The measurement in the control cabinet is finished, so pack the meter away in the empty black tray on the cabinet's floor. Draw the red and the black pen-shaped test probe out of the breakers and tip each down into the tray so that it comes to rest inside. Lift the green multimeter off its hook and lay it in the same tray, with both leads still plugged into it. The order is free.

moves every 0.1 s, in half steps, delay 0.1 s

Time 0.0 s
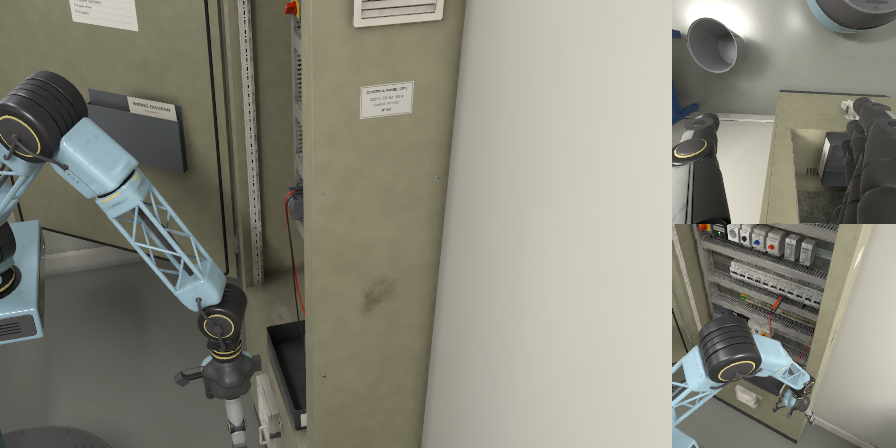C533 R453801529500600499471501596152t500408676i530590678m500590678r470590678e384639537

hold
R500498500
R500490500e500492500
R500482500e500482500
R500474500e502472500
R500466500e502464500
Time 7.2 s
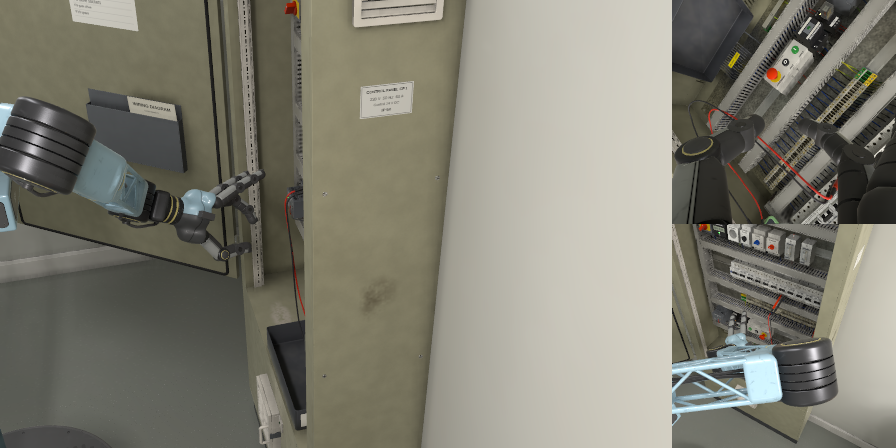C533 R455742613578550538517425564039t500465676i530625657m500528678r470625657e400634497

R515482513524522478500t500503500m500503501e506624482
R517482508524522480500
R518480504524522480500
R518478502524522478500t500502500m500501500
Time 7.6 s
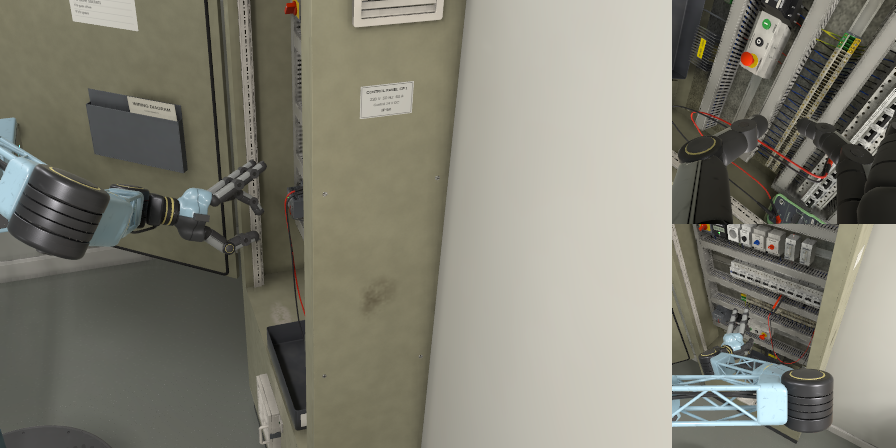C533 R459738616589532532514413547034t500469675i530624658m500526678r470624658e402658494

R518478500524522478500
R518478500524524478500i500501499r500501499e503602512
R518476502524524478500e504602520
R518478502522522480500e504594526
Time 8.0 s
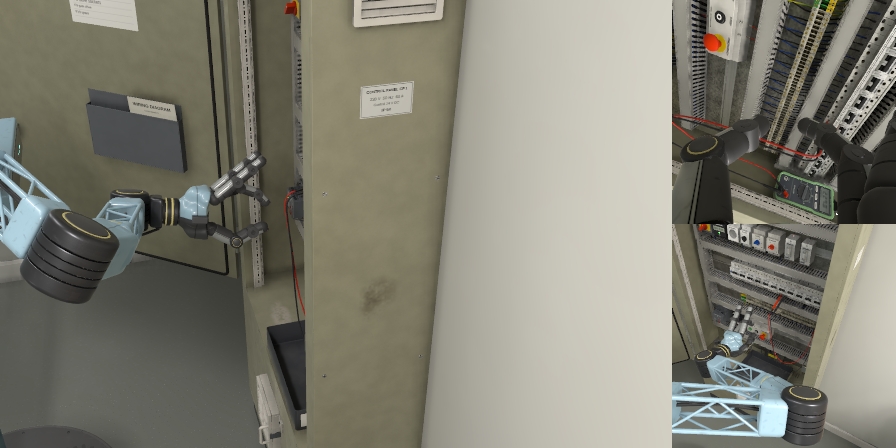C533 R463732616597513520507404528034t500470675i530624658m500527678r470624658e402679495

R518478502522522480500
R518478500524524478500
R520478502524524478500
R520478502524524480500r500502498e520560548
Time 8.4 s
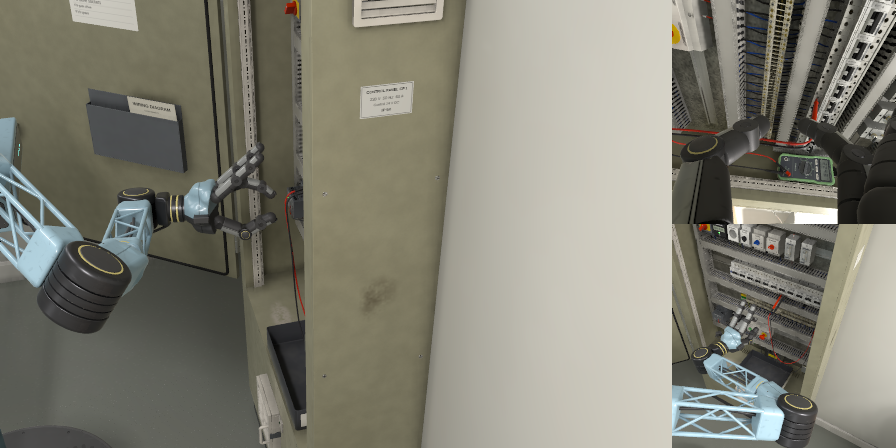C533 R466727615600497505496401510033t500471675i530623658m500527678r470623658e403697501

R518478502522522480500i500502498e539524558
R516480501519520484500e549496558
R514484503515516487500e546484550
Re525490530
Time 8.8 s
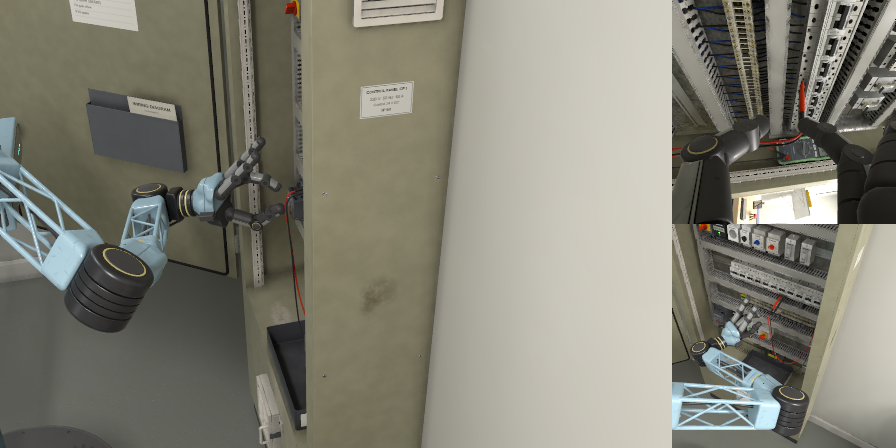C533 R470722615598485489484401496033t500471675i530623658m500527678r470623659e410704512

R502496500502504496500
hold
R500500500
R502498500
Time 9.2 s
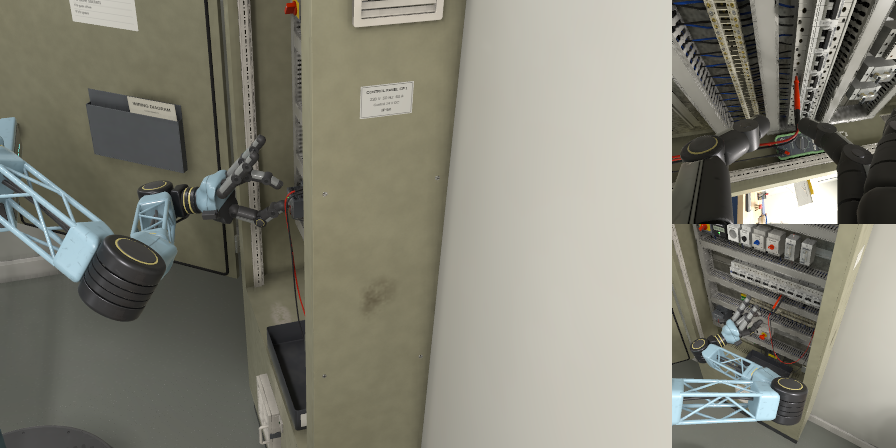C533 R471720615597481483479403492033t500471675i530623659m500527678r470623659e413703516

R518486496e491504489
R539474493e485504483
R549466490e484504481
R551464490500498498500e490492481
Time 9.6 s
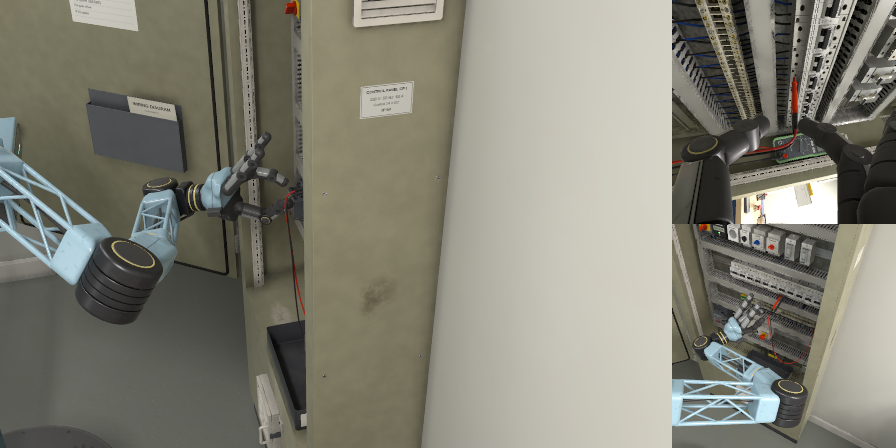C533 R474718614597481482479403492033t500471675i530623659m500527678r470623659e412703514

R545470492
R537478493
R531488495
R529492494
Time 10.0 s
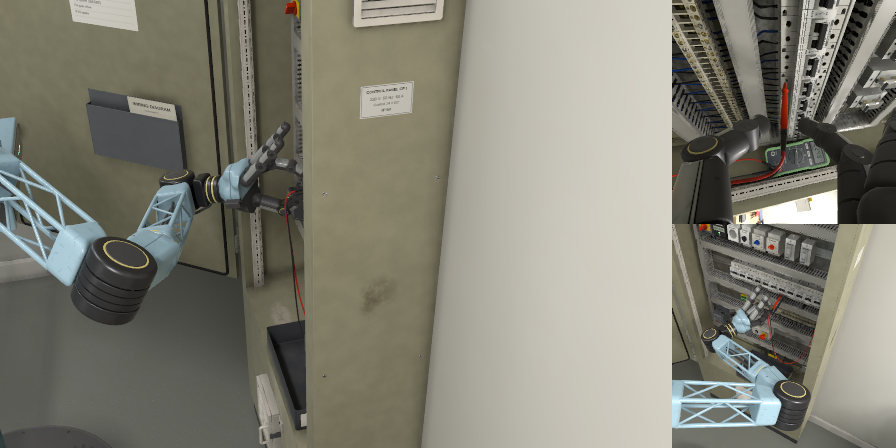C533 R486711613596480483479403492033t500471675i530623659m500527678r470623659e411700512

R527494494
R522494496
R514496497
hold
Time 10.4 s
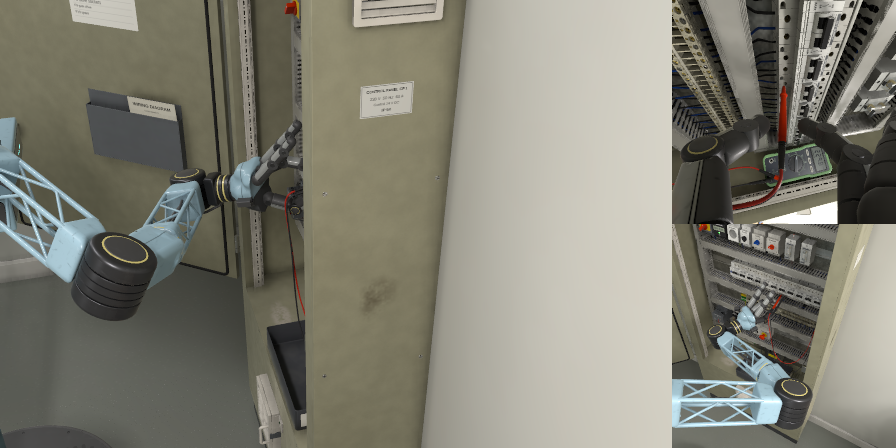C533 R491710612596480483478403492033t500471675i530623659m500527678r470623659e412698511

hold
hold
Rt500502500i500502498m500497500r500502498
Rt500504500m500495500
Rm500495500
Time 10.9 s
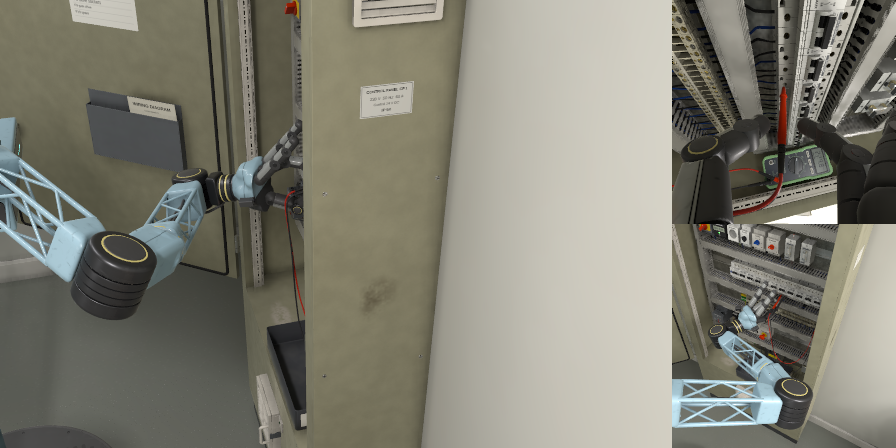C533 R492710611597480483478403492031t500472675i530622659m500526678r470622659e412698511

Rt500504500m500495500
Rt500504500m500495500
Rt500504500m500495500
Rt500504501m500495500
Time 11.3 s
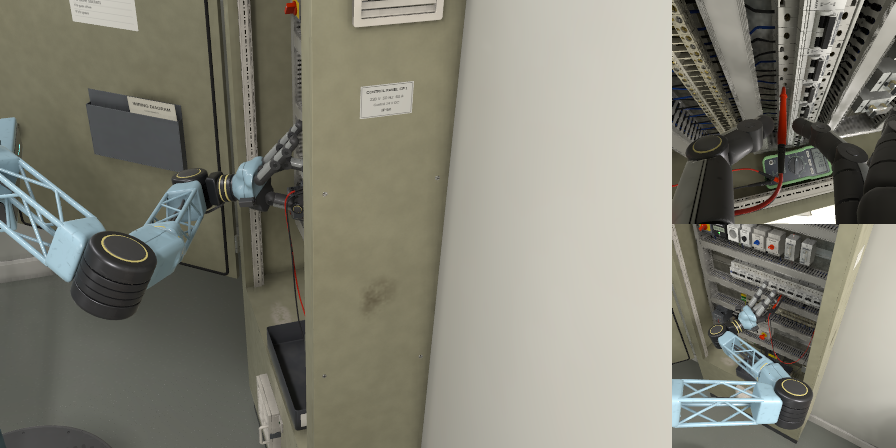C533 R492710611597480483478403492020t500476675i530622659m500520678r470622659e412698511

Rt500504501m500495500
Rt500504500m500495500
Rt500505500m500495500
Rt500505500m500495500
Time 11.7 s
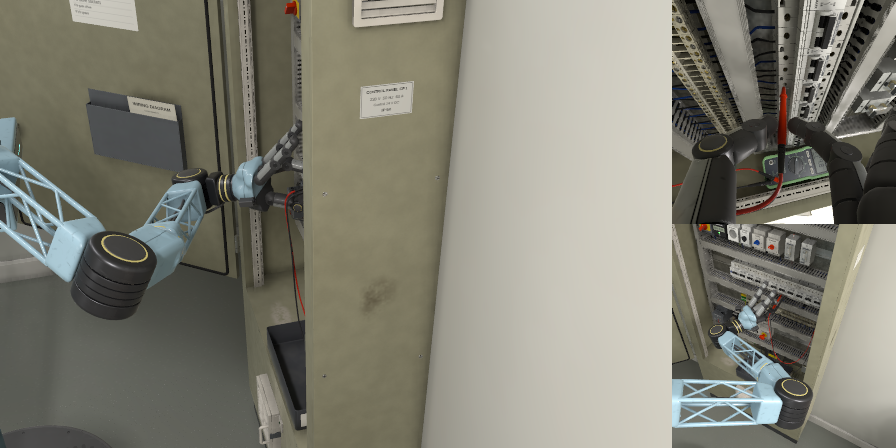C533 R492710611597480483478403492010t500481676i530622659m500514678r470622659e412698511

Rt500505500m500498500
Rt500502499m500495498
Rt500507497i500499500m500487494r500499500
Rt500512494i500496503m500479490r500496503
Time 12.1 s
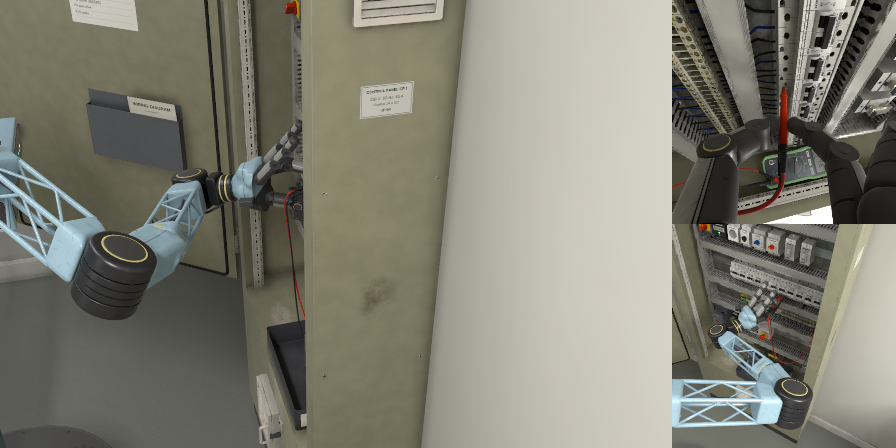C533 R492710611597480483478403492006t500483676i530622660m500512678r470622660e412698511

Rt500513494i500493506m500478489r500493506
Rt500514494i500494504r500494504
Ri500495503m500478490r500495503
Ri500496503r500496503
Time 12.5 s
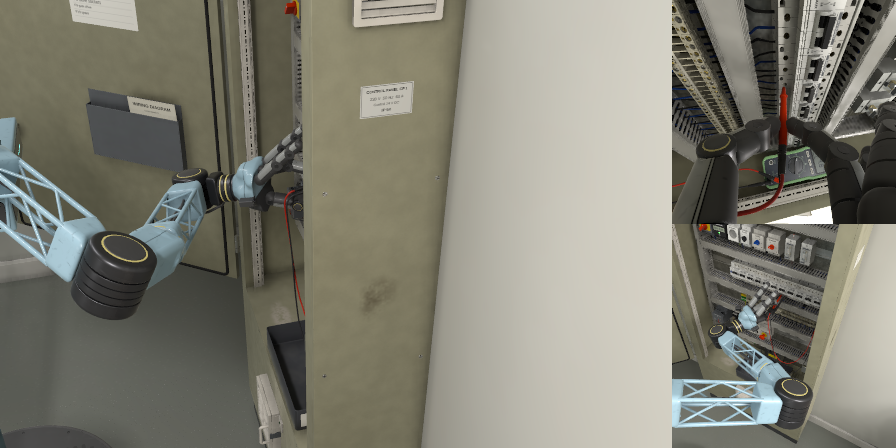C533 R492709611597480483478403492003t500484675i530612668m500511678r470612668e412698511

Ri500492505r500492505
hold
Ri500497502r500497502
Ri500497501r500497501
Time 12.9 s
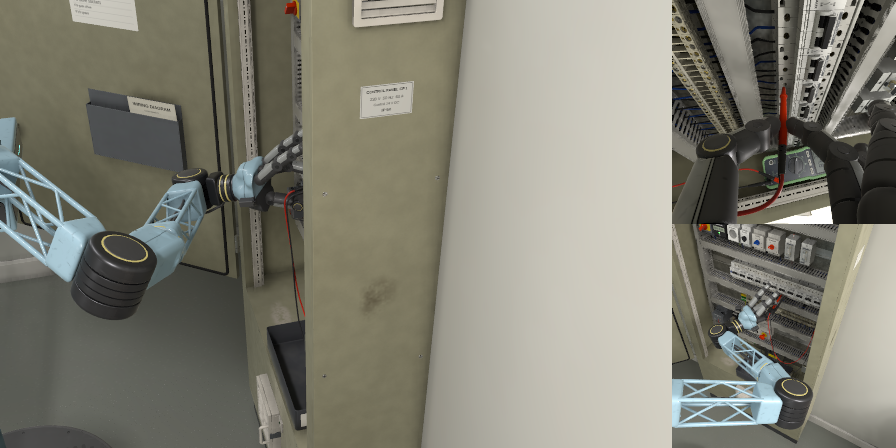C533 R492710611597480483478403492003t500484675i530602673m500511678r470603673e412698511

hold
hold
Ri500496502r500496502
Ri500495502r500495502
hold
Ri500496502r500496502
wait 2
R481506492e491508493
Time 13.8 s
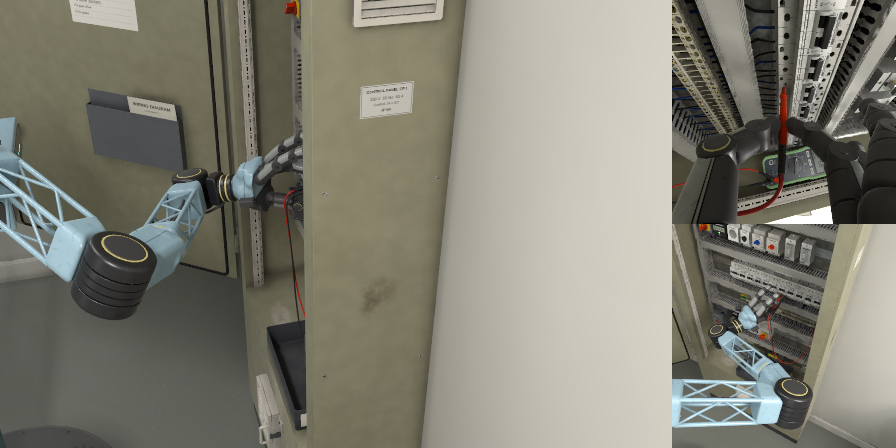C533 R492710611597480483478403492003t500484675i530595676m500511678r470595676e412698511

R461510487e481516484
R453510484
R453512486e481514484
R445520491500500502500e471534481
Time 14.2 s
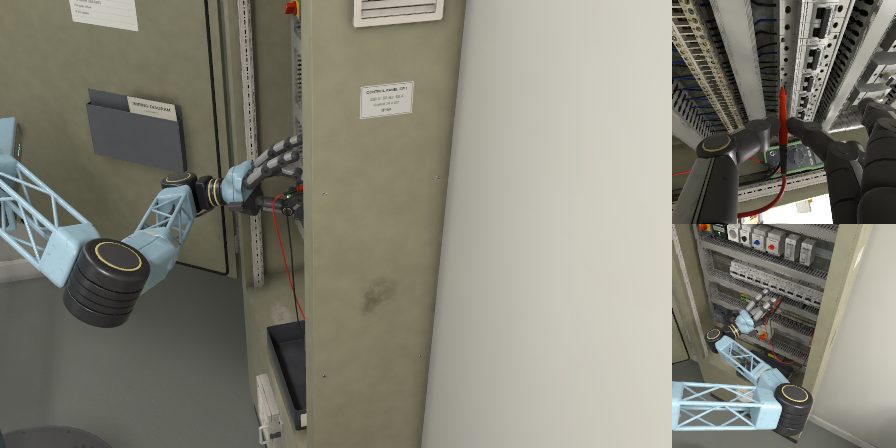C533 R485711609597480483479403492003t500484675i530595677m500511678r470595677e409700508

R430528496498498504500e471536483
R419540505497494508500e479526490
R416552515497492514500e490516497
R427566530494490518500e507508513
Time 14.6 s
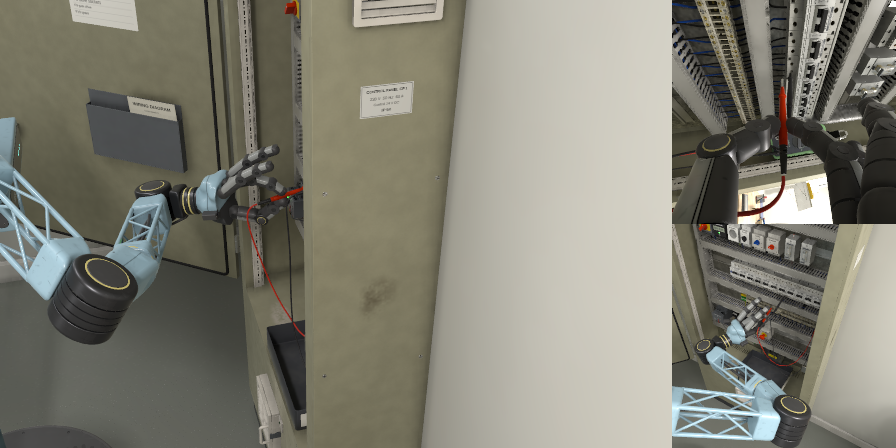C533 R471718608598484486482402492003t500484675i530595677m500511678r470595677e403706504

R442578543494488522500e528496528
R454584550494486526500e533494535
R457584553492484527500e535492539
R459584551492484527500e535490539
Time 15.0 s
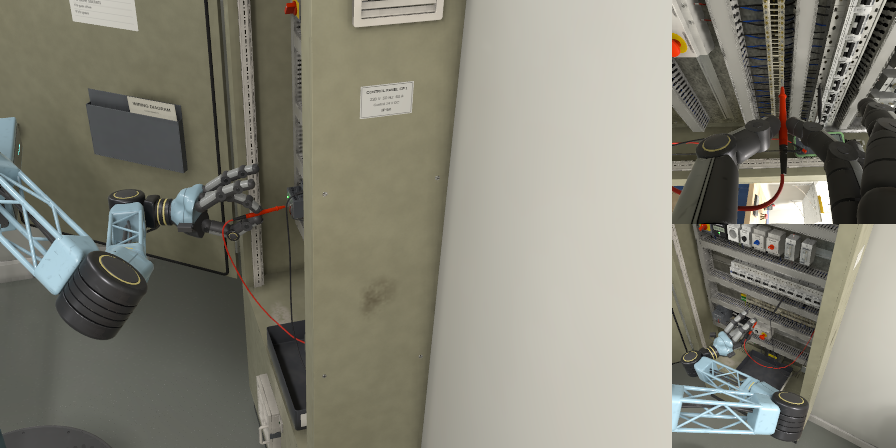C533 R458732615600496494496400495003t500484675i530595677m500511678r470595677e407706509

R464588549492484527500e535488541
R470592544491484529500e524494528
R477594536491482531500e509500513
R485598529493480532500e500498500
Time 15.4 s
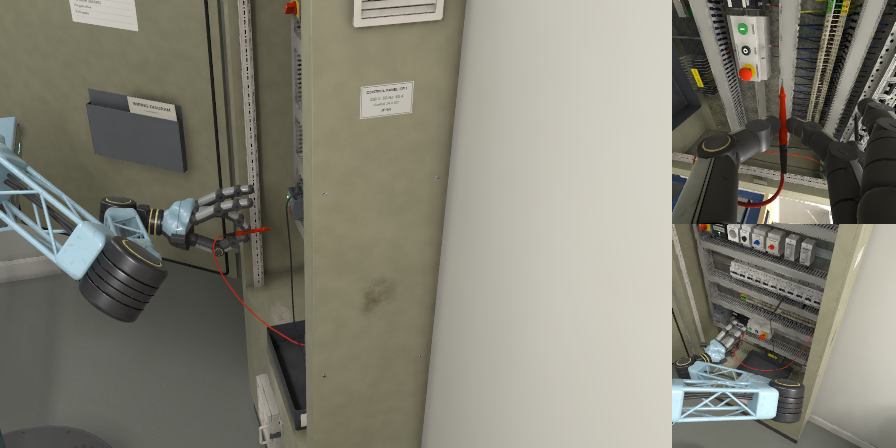C533 R449754627598518507518402504003t500484675i530595677m500511678r470595677e414705518

R494602524493480532500e501488494
R505604516491480533500e503478490
R509604511491480535500e505470490
R514602505491480535500e509464493
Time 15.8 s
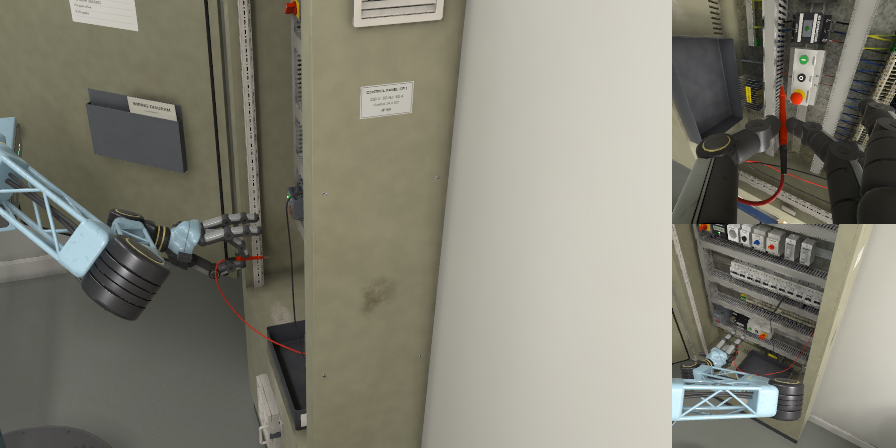C533 R447777633590540518538409514003t500484675i530595677m500511678r470595677e414704518

R518602504491478533500e512462499
R518604504493478534500e517464510
R520602504493480534500e525462518
R524596506491480535500e531460533
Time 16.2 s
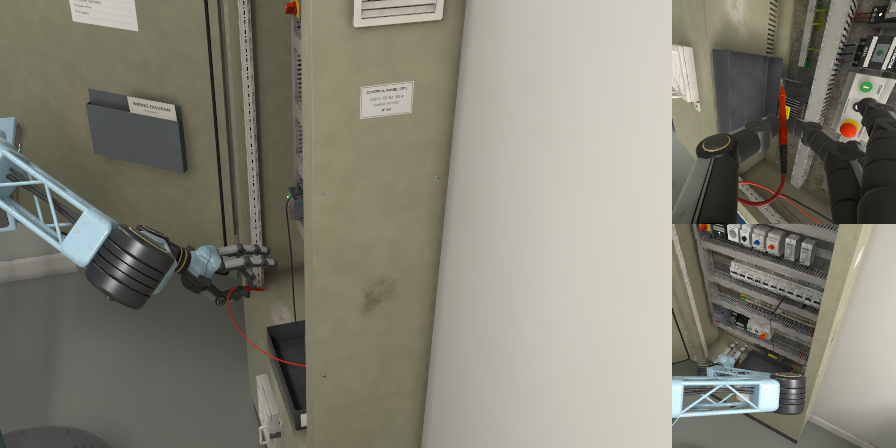C533 R450798634576559526554420525003t500484675i530595677m500511678r470595677e417698519

R530588507491478535500e538452545
R541570508491478533500e547434558
R551554508491480533500e554424577
R559546511491484531500
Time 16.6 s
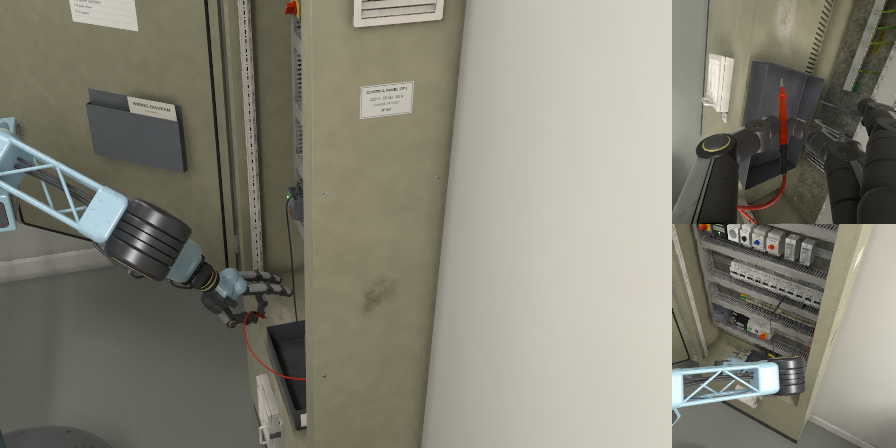C533 R456821636552579531567439541003t500484675i530595677m500511678r470595677e425689529

R563544513494486526500
R559544513497490516500
R551548512
R545550512500498502500
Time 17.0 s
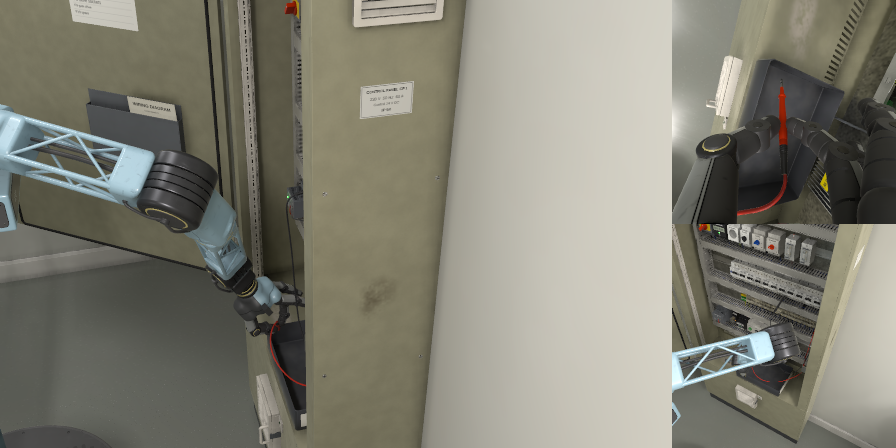C533 R469832639534588532572454551003t500484675i530595677m500511678r470595677e435678548

R539550509e505538539
R531542509e502534528
R524532506e500526522
R518524506e500522518
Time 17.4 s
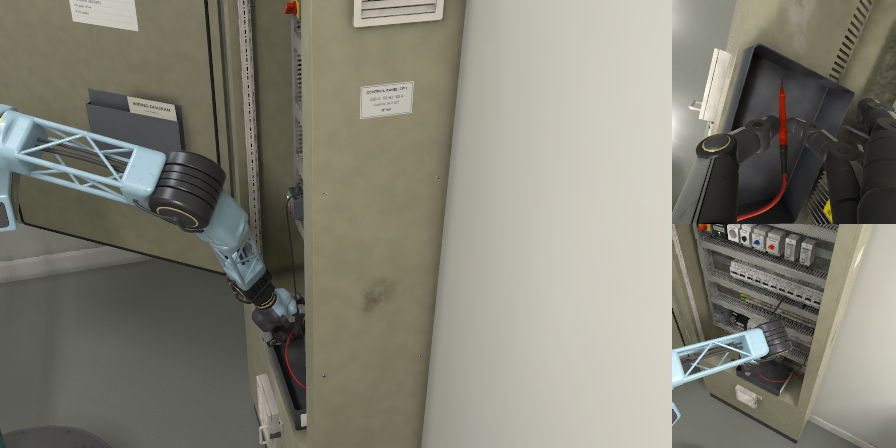C533 R478842641533589532572455552003t500484675i530595677m500511678r470595677e436685558

R518520504e501518516
R510514503e499512508
Re500506504
Re500502500
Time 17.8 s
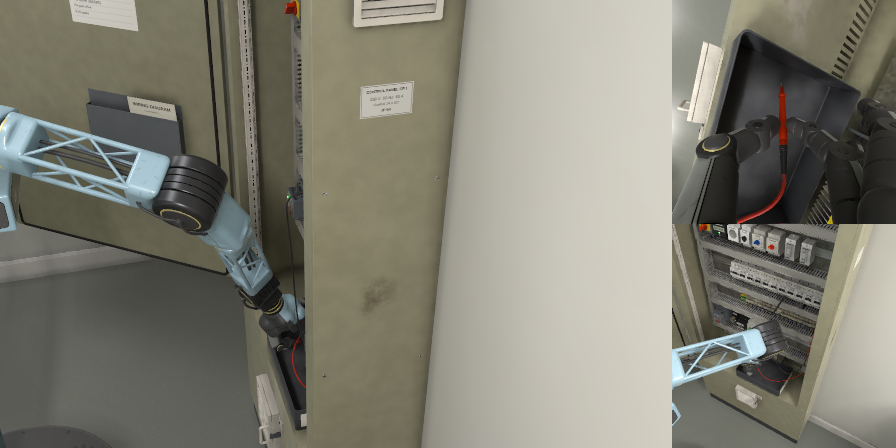C533 R481847642533589532572455552003t500484675i530595677m500511678r470595677e436688561

hold
hold
hold
hold
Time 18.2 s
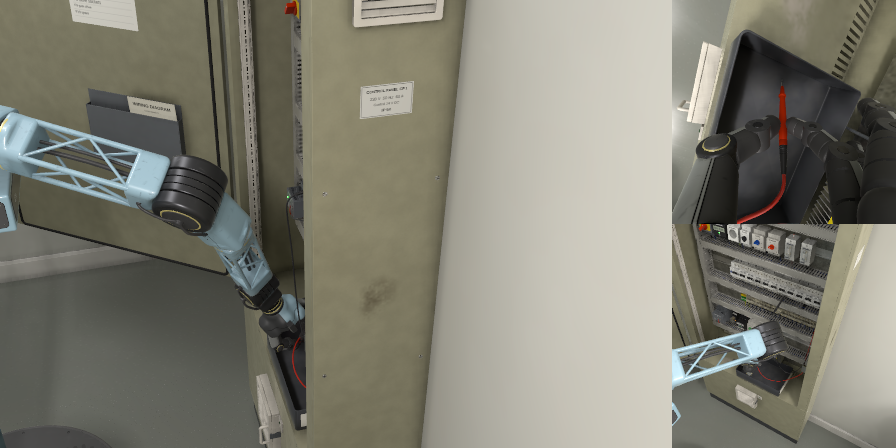C533 R481847642533589532572454552003t500484675i530595677m500511678r470595677e436688561

hold
hold
hold
hold
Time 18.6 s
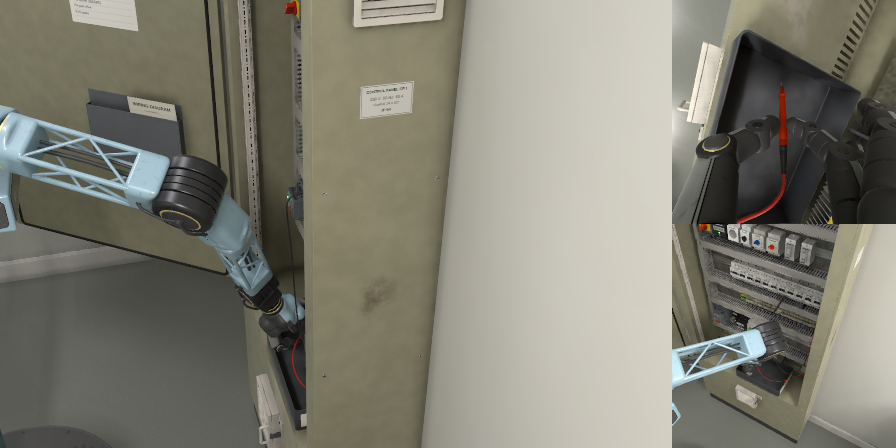C533 R481847642533589532572454552003t500484675i530595677m500511678r470595677e436688561

hold
hold
hold
Rt500508497m500487494
Rt500501499m500498499
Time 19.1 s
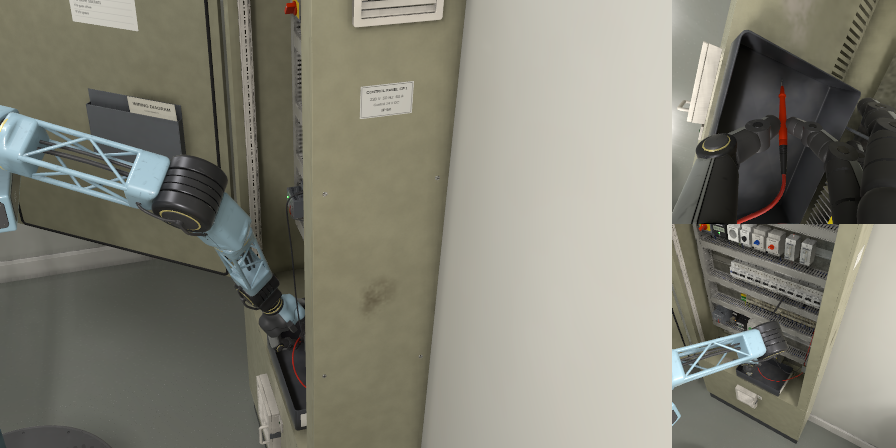C533 R481847642533589532572454552003t500484675i530595677m500511678r470595677e436688561

Rt500499500m500501500
hold
Rt500499500
Rt500499500m500500499
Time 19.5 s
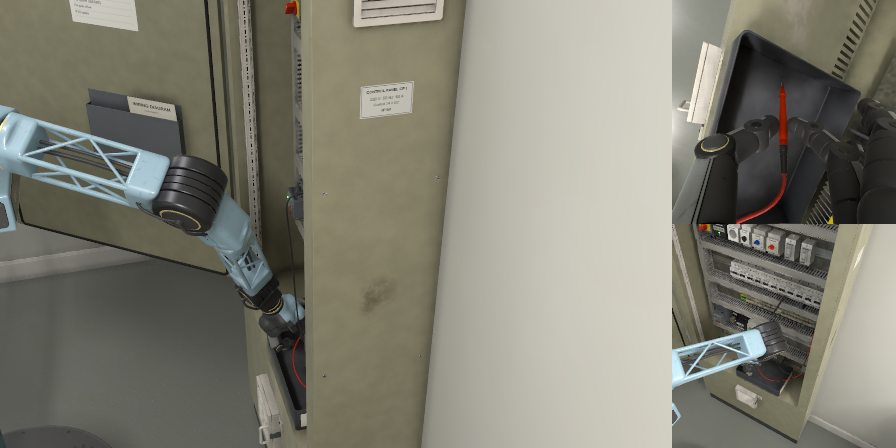C533 R481847642533589532572454552007t500483676i530595677m500513678r470595677e436688561

Rt500496500m500504500
Rt500491500i500514493m500510500r500514493
Rt500489500i500520488m500512500r500522487
Rt500490500i500520487m500511500r500520487
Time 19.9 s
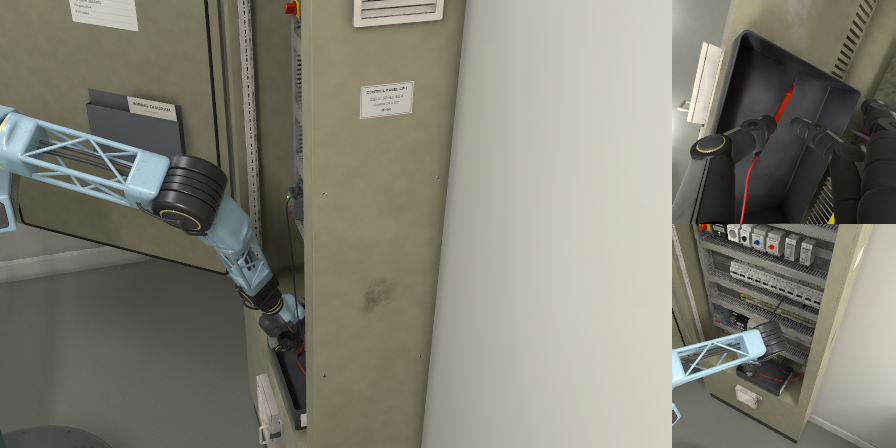C533 R481847642533589532572454552015t500479676i530598675m500517678r470598675e436688561

Rt500495500i500514490m500506500r500515488
Ri500511491r500510492
Ri500507494r500507494
Ri500505496
